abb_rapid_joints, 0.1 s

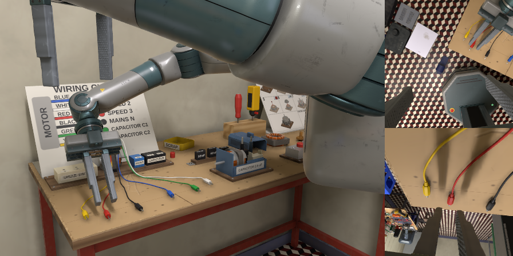R joints 89 16 -112 72 -36 71 -103, 557 33 845, -55 45 -71, -63 -77 0, 25. L joints 111 36 -81 112 -66 102 -99, 500 148 1133, 0 0 -100, 0 -100 0, 128. Torso joints 661. Base. Camera 100 611 1174, 37 -90 -22, -92 -38 0
T_ROB_R: MoveAbsJ [88.7,15.5,-112.3,72.4,-36.3,70.9,-102.5], vmax, fine, tool0;
T_ROB_R: g_MoveTo 24.8;
T_ROB_L: MoveAbsJ [110.6,35.8,-81.2,112.4,-66.3,102.2,-99.5], vmax, fine, tool0;
T_ROB_L: g_MoveTo 128.0;
Set_torso [661.1];
Set_base [0.0,0.0,0.0];

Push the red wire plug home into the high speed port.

T_ROB_R: MoveAbsJ [87.0,15.6,-112.5,71.5,-36.9,69.8,-103.0], vmax, fine, tool0;
Set_base [-0.1,0.1,0.0];
